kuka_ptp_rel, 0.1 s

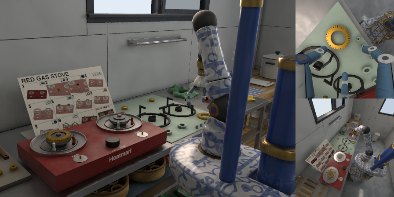R joints 15 26 -39 108 20 54 -172, 360 -307 95, -1 1 -100, -33 94 1, 99, tips 0 -57 147, 49 29 147, -50 29 146. Torso joints 464. Base. Camera -426 914 576, 66 -69 -31, -71 -70 4

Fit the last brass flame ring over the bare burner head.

PTP_REL {A1 4.58, A2 1.34, A3 4.26, A4 -0.78, A5 -1.18, A6 -1.58, A7 -0.14}
GRIP(99.5)
SET_torso({t1 1.4})
